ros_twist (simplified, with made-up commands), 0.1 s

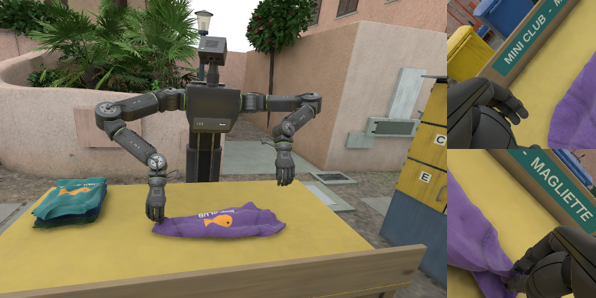R 531 -230 820, 7 0 -100, 100 0 7, 0, tips 13 37 104, 18 45 106, 3 39 106, -11 38 102, -23 39 92. L 524 218 956, 0 0 -100, -97 24 0, 33, tips 13 -17 104, 18 -63 105, 4 -64 105, -11 -64 102, -24 -66 92. Base. Camera 1217 -182 1329, -92 22 -32, 21 97 7

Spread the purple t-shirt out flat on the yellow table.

right_twist: {linear: {x: 0.000, y: 0.000, z: 0.000}, angular: {x: 0.00, y: 0.00, z: 0.00}}
right_gripper: {position: 0.000}
right_thumb: {thumb_x: 0.000, thumb_y: 0.000, thumb_z: 0.000}
right_index: {index_x: 0.000, index_y: 0.000, index_z: 0.000}
right_middle: {middle_x: 0.000, middle_y: 0.000, middle_z: 0.000}
right_ring: {ring_x: 0.000, ring_y: 0.000, ring_z: 0.000}
right_little: {little_x: 0.000, little_y: 0.000, little_z: 0.000}
left_twist: {linear: {x: 0.025, y: -0.003, z: -0.025}, angular: {x: 0.02, y: -0.02, z: -0.44}}
left_gripper: {position: 0.034}
left_thumb: {thumb_x: -0.005, thumb_y: 0.028, thumb_z: -0.002}
left_index: {index_x: 0.000, index_y: -0.016, index_z: -0.002}
left_middle: {middle_x: 0.000, middle_y: 0.000, middle_z: 0.000}
left_ring: {ring_x: 0.000, ring_y: 0.000, ring_z: 0.000}
left_little: {little_x: 0.000, little_y: 0.000, little_z: 0.000}
cmd_vel: {linear: {x: 0.000, y: 0.000}, angular: {z: 0.00}}
